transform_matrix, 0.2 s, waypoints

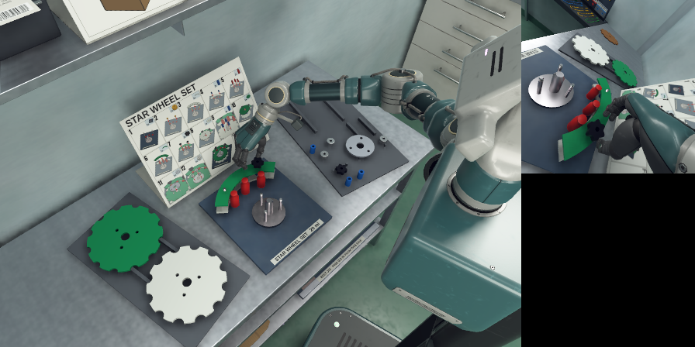R 566 -201 867, 2 5 -100, 31 95 5, 43, tips 14 18 124, 24 76 126, 6 75 126, -10 40 66, -22 39 59. Base. Camera 147 420 1812, 31 -51 -80, -85 -53 1
matrix: -0.951 0.310 0.025 0.566 0.310 0.949 0.046 -0.201 -0.009 0.052 -0.999 0.867; gripper: 0.043; thumb: 0.014 0.018 0.124; index: 0.024 0.076 0.126; middle: 0.006 0.075 0.126; ring: -0.010 0.040 0.066; little: -0.022 0.039 0.059
base: 0.000 0.000 0.000

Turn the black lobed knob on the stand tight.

matrix: -0.950 0.311 0.024 0.564 0.311 0.949 0.046 -0.200 -0.009 0.052 -0.999 0.867; gripper: 0.042; thumb: 0.015 0.018 0.124; index: 0.024 0.075 0.126; middle: 0.006 0.076 0.126; little: -0.021 0.039 0.059
